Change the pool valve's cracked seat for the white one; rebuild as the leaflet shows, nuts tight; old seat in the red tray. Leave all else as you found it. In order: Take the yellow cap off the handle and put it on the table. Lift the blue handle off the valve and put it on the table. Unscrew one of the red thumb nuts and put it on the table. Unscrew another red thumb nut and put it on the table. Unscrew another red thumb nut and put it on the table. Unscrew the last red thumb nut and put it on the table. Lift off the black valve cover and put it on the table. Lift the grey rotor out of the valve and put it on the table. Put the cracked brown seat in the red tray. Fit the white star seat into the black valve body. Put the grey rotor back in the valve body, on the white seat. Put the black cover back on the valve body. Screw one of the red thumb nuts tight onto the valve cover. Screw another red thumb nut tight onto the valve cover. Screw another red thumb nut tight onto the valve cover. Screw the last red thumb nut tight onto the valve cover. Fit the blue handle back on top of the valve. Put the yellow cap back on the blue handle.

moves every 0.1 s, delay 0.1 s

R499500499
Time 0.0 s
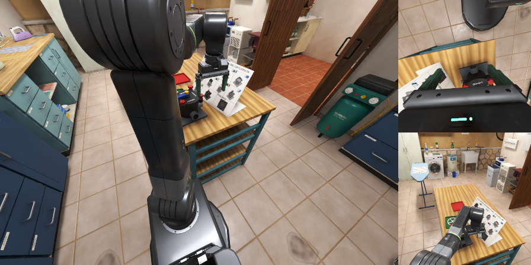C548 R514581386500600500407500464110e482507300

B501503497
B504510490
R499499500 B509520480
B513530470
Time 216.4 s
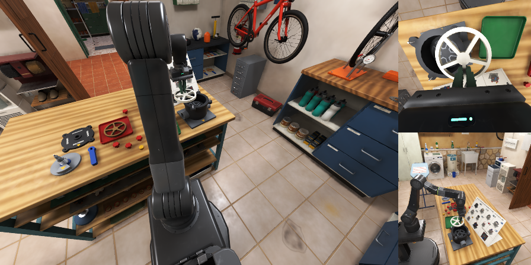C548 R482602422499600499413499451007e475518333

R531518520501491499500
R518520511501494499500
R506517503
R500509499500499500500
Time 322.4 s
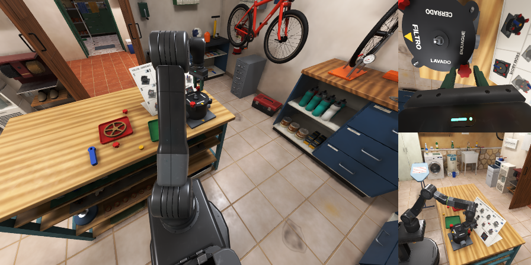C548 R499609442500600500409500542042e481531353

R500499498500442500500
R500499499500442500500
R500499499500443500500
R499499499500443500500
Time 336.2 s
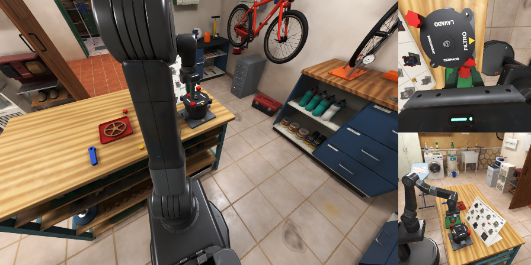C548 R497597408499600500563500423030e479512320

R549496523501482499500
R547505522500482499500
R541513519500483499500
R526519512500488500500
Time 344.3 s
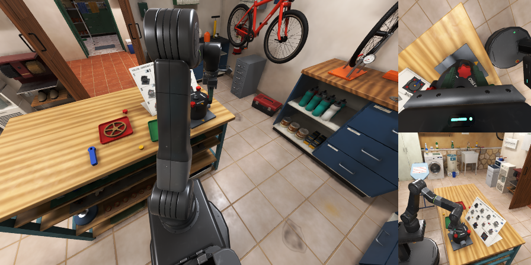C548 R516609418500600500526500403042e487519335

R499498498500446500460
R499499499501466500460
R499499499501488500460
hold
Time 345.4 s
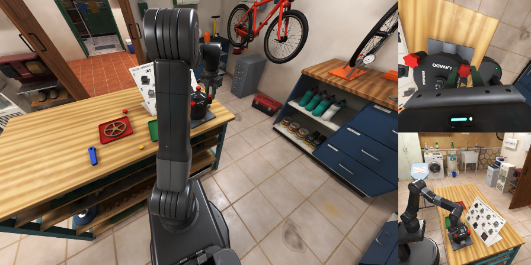C548 R516609418500600500575500434030e487519335

R500499499500557500500
R500499499500557500500
R500499498500558500500
R500499498500558500500
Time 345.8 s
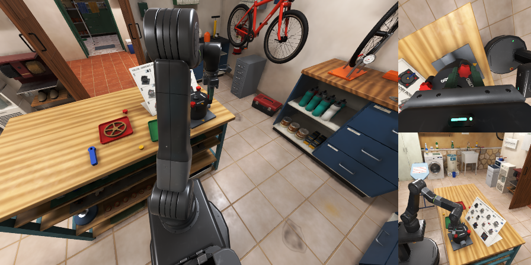C548 R516609418500600500500500400030e487519335

R500499498500558500500
R500499498500558500500
R500499498500558500500
R500499498500558500500
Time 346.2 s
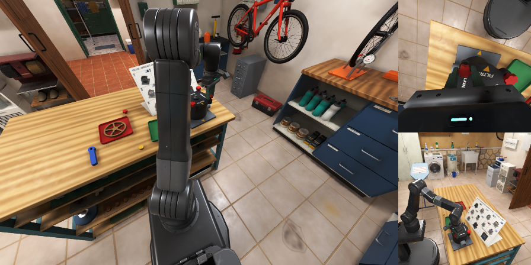C548 R516609418500600500423500436030e487519335

R500499498500558500500
R500499498500558500500
R499499498500558500500
R499499498500558500500
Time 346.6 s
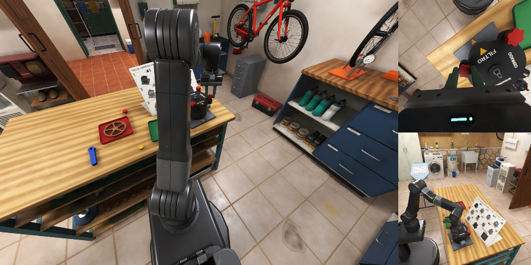C548 R516609418500600500404500529030e487519335

R499499498501557500500
R499499498501557500500
R499499498500558500500
R499499498500558500500
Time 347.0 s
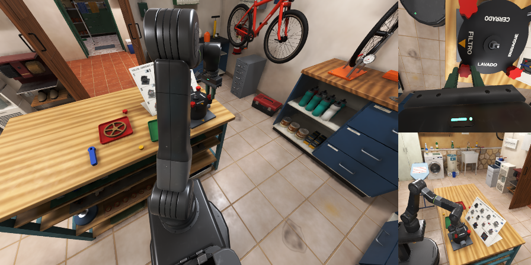C548 R516609418500600500450500587030e487519335

R499499498501558500500
R499499498501558500500
R499499498501558500500
R499499498501558500500
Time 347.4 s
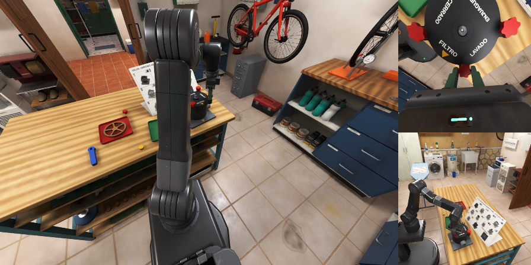C548 R516609418500600500545500589030e487519335

R499499499501558500500
R499499499500554500512
R499499499500533500500
R499499499501512500500
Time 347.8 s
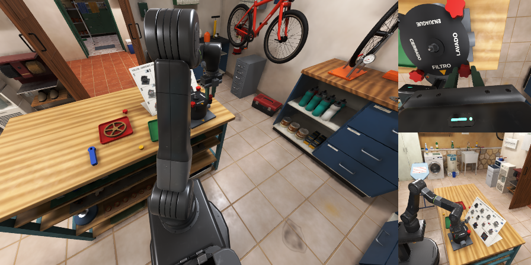C548 R516609418500600500593500538030e487519335

hold
hold
hold
R500499499500475499500
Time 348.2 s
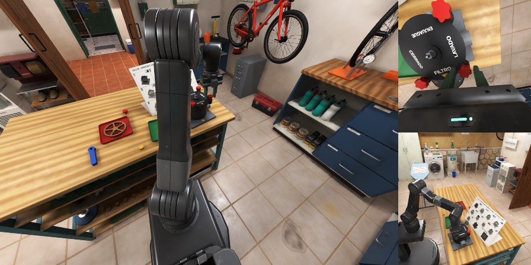C548 R516609418500600500593500536042e487519335

R500499499500451499500
R499499498500443500500
R499499498500443500500
R499499499500442500500
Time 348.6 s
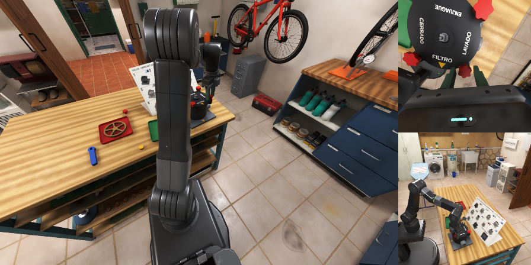C548 R516609418500600500540500592042e487519335

R499499499500442500500
R500499499500442500500
R500499499500442500500
R500499499500443500500
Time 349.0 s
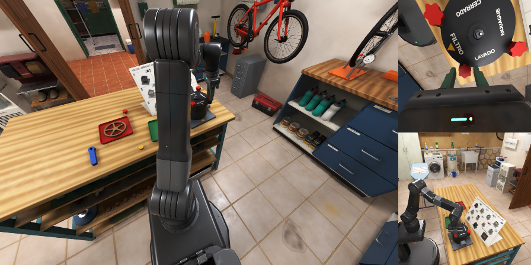C548 R516609418500600500455500589042e487519335

R499499498500443500500
R499499498500442500500
R499499499500442500500
R500500499500442499500
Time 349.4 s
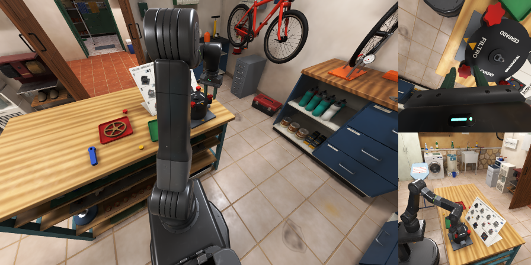C548 R516609418500600500403500524042e487519335

R500500499500442499500
R499499499500442500500
R499499499500443500500
R500499498500443500500
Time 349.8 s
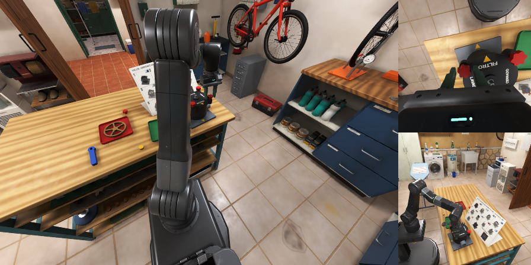C548 R516609418500600500419500441042e487519335

R500499498500442500500
R500499499500442500500
R499499499500442500500
R499499499500442500500
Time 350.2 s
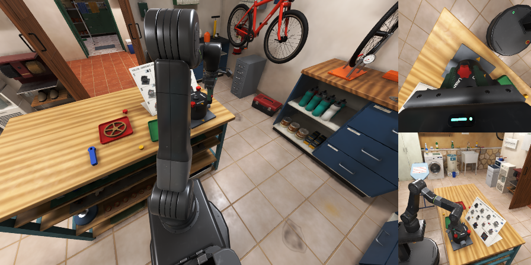C548 R516609418500600500505500400042e487519335

R499499498501442500500
R500499498501443500500
R500499499500447500460
R499499499500466500460
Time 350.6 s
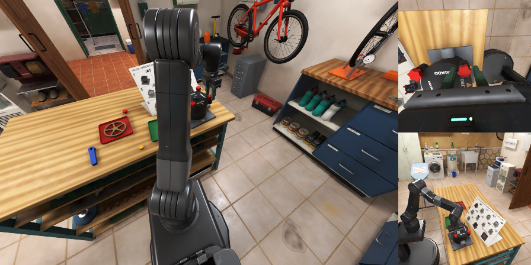C548 R516609418500600500575500434042e487519335

R499499499500488500460
hold
R500499499500500500462
hold
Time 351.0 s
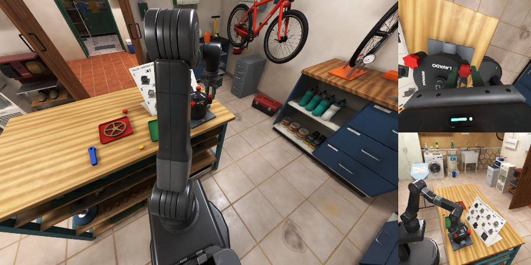C548 R516609418500600500578500437030e487519335

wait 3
R500499499500525500500
R500499499500549500500
R500499499500557499500
R500499498500557499500
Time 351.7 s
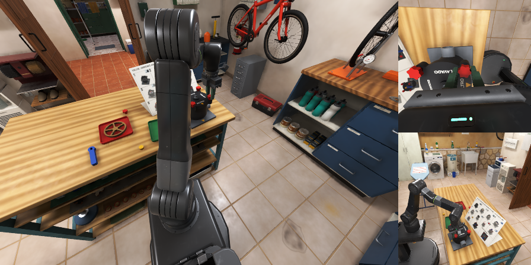C548 R516609418500600500541500409030e487519335

R500499498500558500500
R500499498500558500500
R500499498500558500500
R500499498500558500500
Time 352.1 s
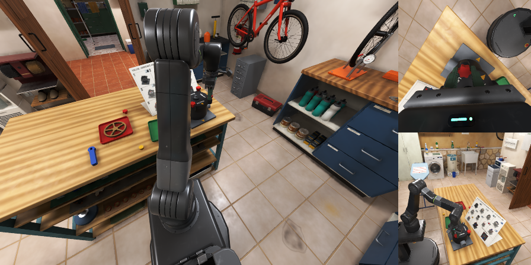C548 R516609418500600500447500415030e487519335

R500499498500558500500
R500499498500558500500
R500499498500557500500
R500499498500557500500
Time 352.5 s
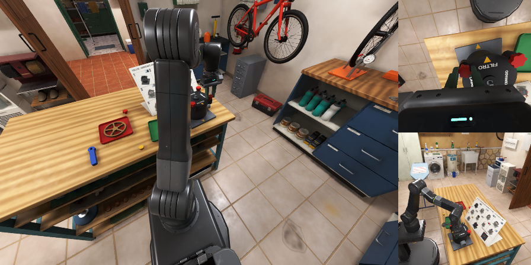C548 R516609418500600500403500475030e487519335

R499499498500558500500
R499500498500558500500
R499500498500558500500
R499500498500558500500
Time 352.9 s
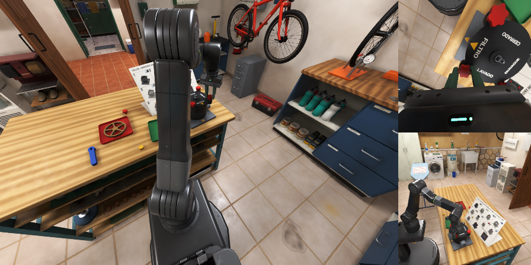C548 R516609418500600500419500558030e487519335

R499500498500558500500
R499500498500558500500
R499500498501558500500
R499500498501558500500
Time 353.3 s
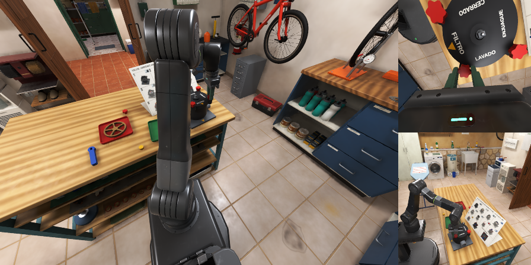C548 R516609418500600500492500600030e487519335

R499500498501558500500
R499500498501557500500
R499500498501557500500
R499500499501554500512
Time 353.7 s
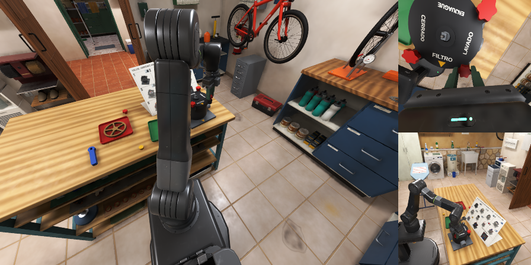C548 R516609418500600500571500570030e487519335

R499500499501534500500
R499500499501512500500
hold
hold
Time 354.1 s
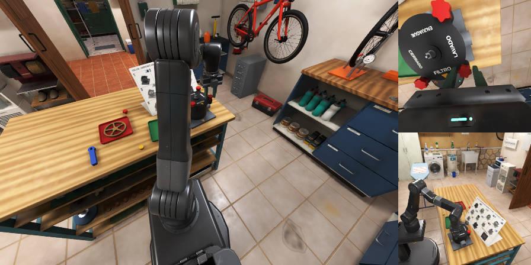C548 R516609418500600500593500536042e487519335

hold
R500498498500476499500
R500498498500452499500
R499499499500443500500
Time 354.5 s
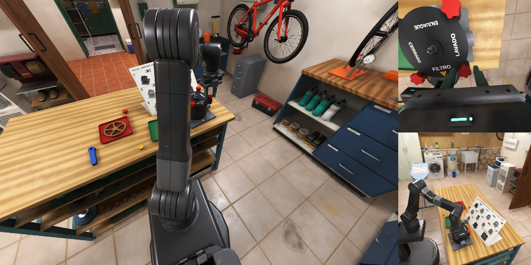C548 R516609418500600500568500574042e487519335

R499499499500442500500
R500499499500442500500
R500499499500442500500
R499499499500442500500
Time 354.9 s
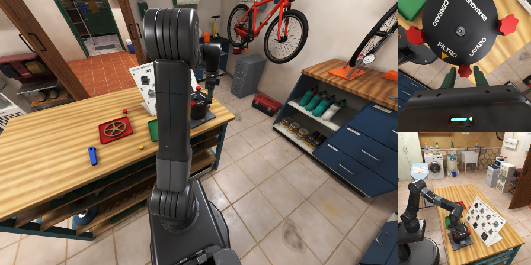C548 R516609418500600500487500599042e487519335

R499499499500442500500
R499499498500442500500
R500499498500443500500
R500499499500443499500
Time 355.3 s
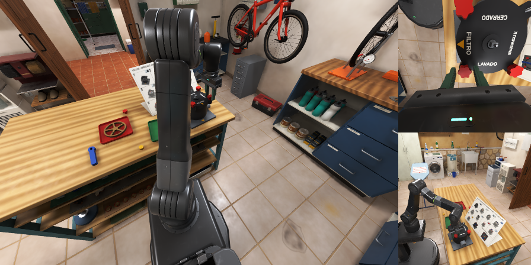C548 R516609417500600500422500563042e487519335

R500499499500442499500
R499499499500442500500
R499499499500442500500
R499499499500442500500
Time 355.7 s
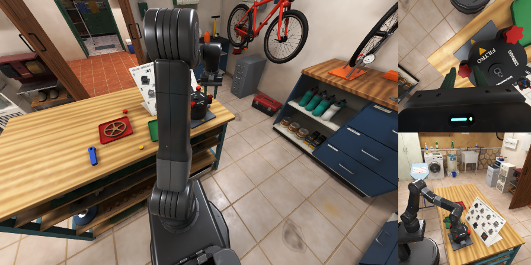C548 R516609418500600500402500480042e487519335

R499499498500442500500
R500499498500443500500
R500499499500443500500
R500499499500442500500
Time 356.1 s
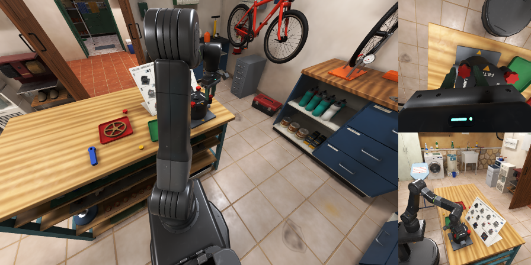C548 R516609418500600500452500412042e487519335

R499499499500442500500
R499499498501442500500
R499499499501442500500
R500499499500443499500
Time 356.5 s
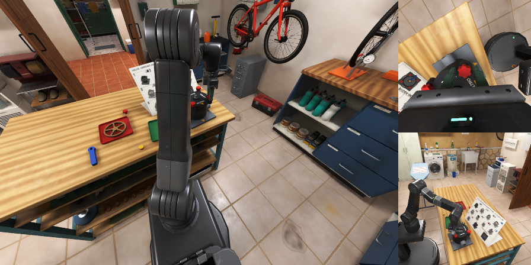C548 R516609418500600500537500407042e487519335

R500499499500447499460
R499499498500466500460
R499499498500488500460
R500499499501498500462
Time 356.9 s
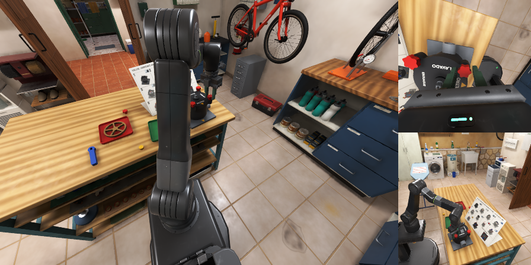C548 R516609418500600500578500437030e487519335

hold
R500499499500501500500
hold
hold
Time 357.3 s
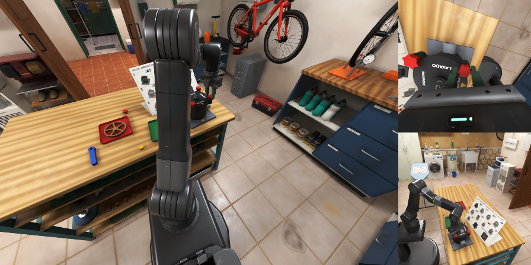C548 R516609418500600500578500437030e487519335

R500499499500524500500
R500499499500548500500
R500499499500557500500
R500499499500558500500
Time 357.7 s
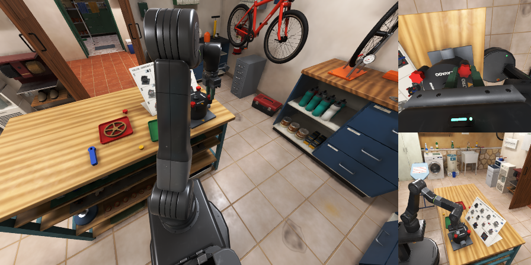C548 R516609418500600500531500405030e487519335

R500499498500558500500
R500499498500557500500
R500499498500557500500
R500499498500558500500
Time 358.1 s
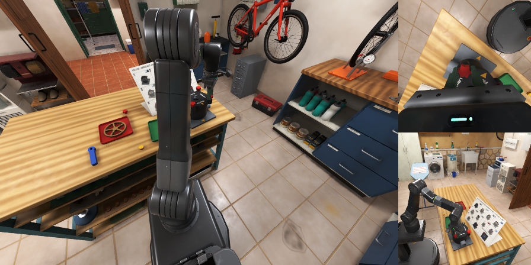C548 R516609418500600500448500415030e487519335

R500499498500558500500
R500499498500558500500
R500499498500558500500
R500499498500558500500
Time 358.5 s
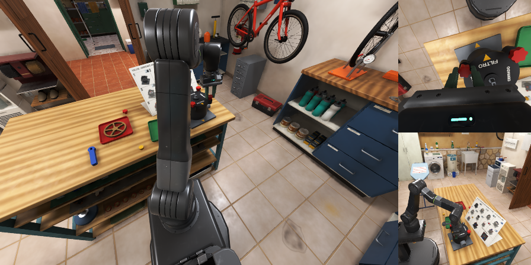C548 R516609418500600500401500485030e487519335

R499499497500558500500
R499499497500558500500
R499499498500557500500
R499499498500557500500
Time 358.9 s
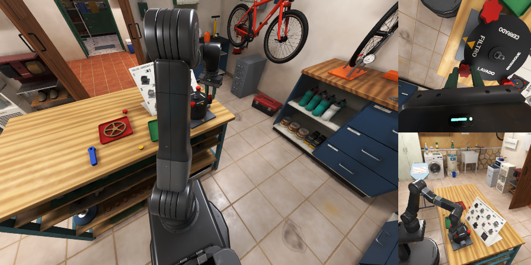C548 R516609418500600500425500566030e487519335

R499499498500558500500
R499499498501558500500
R499499498501558500500
R499499498501558500500
